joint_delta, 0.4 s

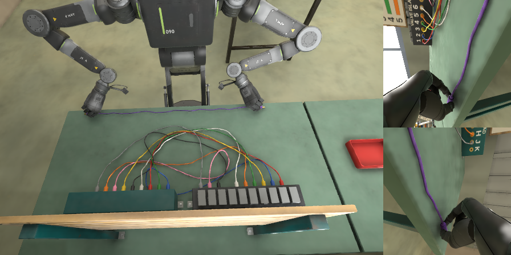R joints 71 85 -131 132 -13 -84 73, 261 -475 15, 2 -72 -69, 100 0 2, 0, tips 14 35 124, 16 57 125, 6 44 69, -9 40 61, -21 40 55. L joints 54 64 -113 137 -9 -107 71, 272 362 15, 4 72 -69, -100 4 -2, 1, tips 15 -35 124, 18 -58 125, 6 -44 69, -10 -40 62, -21 -39 55. Torso joints 327. Base. Camera 832 32 809, -50 -1 -87, 4 100 -3

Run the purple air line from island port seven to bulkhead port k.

R496539601510535578392499t502510497i502489496m500500495r500500497l500500497 L558524531514532562420499t502490497i500510496m500500495r500499496l500499497 T499 B500500500
